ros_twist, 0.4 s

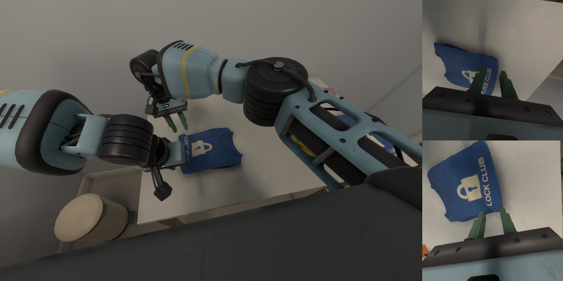R 545 29 896, -20 -19 -96, 6 98 -21, 32. L 395 43 896, 21 -24 -95, 10 97 -22, 32. Base. Head -11 54. Camera 191 -15 1285, 57 -12 -81, -20 -98 0

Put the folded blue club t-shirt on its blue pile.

right_twist: {linear: {x: -0.009, y: -0.052, z: 0.072}, angular: {x: 0.15, y: -0.16, z: -0.55}}
right_gripper: {position: 0.035}
left_twist: {linear: {x: 0.005, y: 0.035, z: 0.068}, angular: {x: 0.13, y: -0.04, z: -0.53}}
left_gripper: {position: 0.035}
cmd_vel: {linear: {x: 0.000, y: 0.000}, angular: {z: 0.000}}
head: {pan: 0.00, tilt: 0.00}
